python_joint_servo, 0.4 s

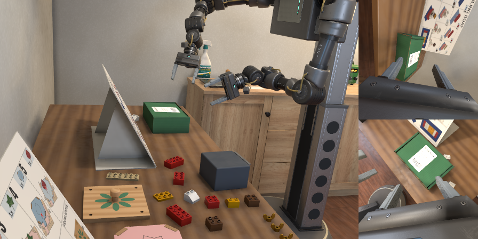R joints 82 30 -114 99 -29 -15 -96, 555 -97 190, 28 46 -84, 91 -42 7, 88. L joints 5 1 -69 100 79 -32 -100, 462 52 159, 90 8 -42, 42 4 91, 77. Torso joints 877. Base. Camera 881 1513 502, -19 -94 -30, -98 17 8
right.servo_j([1.424, 0.524, -1.996, 1.728, -0.510, -0.253, -1.684])
right.gripper.move(0.088)
left.servo_j([0.090, 0.019, -1.202, 1.737, 1.387, -0.566, -1.746])
left.gripper.move(0.077)
torso.move(0.877)
base.move(0.000, 0.000, 0.000)

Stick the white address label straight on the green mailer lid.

finish()
